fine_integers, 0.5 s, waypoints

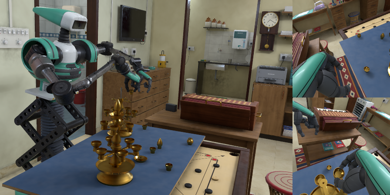R 481 54 292, -23 27 -93, 77 64 0, 13, tips 15 29 124, 16 69 125, 7 45 63, -10 43 56, -22 41 51. L 461 302 252, 0 -36 -93, -100 1 0, 28, tips 15 -17 124, 15 -77 125, 6 -43 74, -10 -40 66, -21 -39 59. Base. Camera 1144 -1456 581, -35 92 -20, 93 36 6
48114,5446,29222,-11840,-25406,-2185,1286,1536,2928,12410,1599,6915,12543,672,4513,6264,-1007,4335,5558,-2171,4135,5075,46112,30158,25236,20152,-20279,3810,2842,1478,-1667,12443,1498,-7686,12543,646,-4332,7385,-968,-4048,6582,-2121,-3869,5926,0,0,0

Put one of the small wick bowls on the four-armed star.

47043,6529,27826,-11849,-25388,-2244,0,1628,4265,12013,1692,5717,12229,675,4435,6328,-1020,4365,5529,-2098,4052,5154,46089,30030,25295,20176,-20291,3806,2865,1487,-1648,12443,1498,-7713,12544,647,-4357,7363,-973,-4067,6573,-2099,-3860,5920,4,24,-6
